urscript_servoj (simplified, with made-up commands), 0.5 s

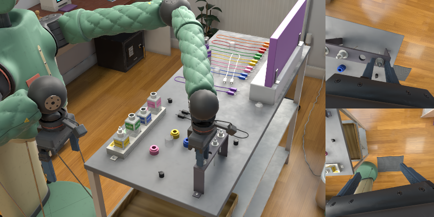R joints 110 82 -85 128 108 -108 49, 524 -444 287, 0 0 -100, 0 -100 0, 110. L joints 105 8 -106 79 107 -79 58, 826 -165 127, 0 1 -100, -18 -98 -1, 29. Torso joints 569. Base. Camera 1051 -1091 998, -29 76 -58, 95 32 -4
right: servoj([1.9175, 1.4264, -1.4805, 2.2327, 1.8780, -1.8763, 0.8550])
right: rq_move(0)
left: servoj([1.8251, 0.1371, -1.8508, 1.3816, 1.8622, -1.3850, 1.0052])
left: rq_move(188)
set_torso([0.569])
set_base([0.000, 0.000, 0.0000])

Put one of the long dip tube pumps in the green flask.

left: servoj([1.8232, 0.1396, -1.8469, 1.3822, 1.8628, -1.3812, 1.0040])
left: rq_move(234)
set_base([0.000, 0.000, -0.0002])
